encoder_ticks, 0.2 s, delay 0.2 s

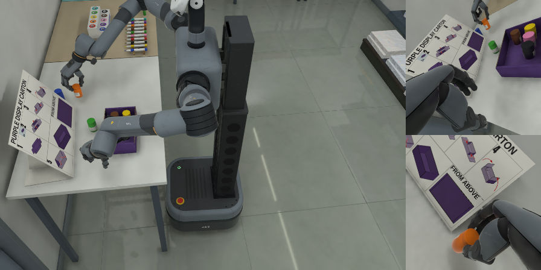R joints 77 72 -89 112 64 -38 42, 618 -158 910, 0 -1 -100, 88 48 0, 28, tips 16 22 123, 25 67 125, 6 65 124, -13 41 58. L joints 24 125 -37 134 132 -27 -32, 437 322 951, 1 -1 -100, -73 69 -1, 52, tips 16 -12 124, 27 -81 125, 6 -81 124, -13 -40 66. Torso joints 617. Base. Camera 119 1104 1989, -6 -65 -76, -100 7 2
2923,2871,1035,3319,2772,1613,2522,28,16,22,123,25,67,125,6,65,124,-13,41,58,2326,3474,1626,3575,3552,1746,1679,52,16,-12,124,27,-81,125,6,-81,124,-13,-40,66,617,0,0,2048

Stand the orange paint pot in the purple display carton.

2982,2888,1045,3448,2780,1560,2557,13,19,40,119,24,56,122,6,58,122,-13,41,57,2327,3475,1626,3575,3554,1746,1678,52,17,-12,124,27,-81,125,6,-81,124,-13,-40,66,616,0,0,2048
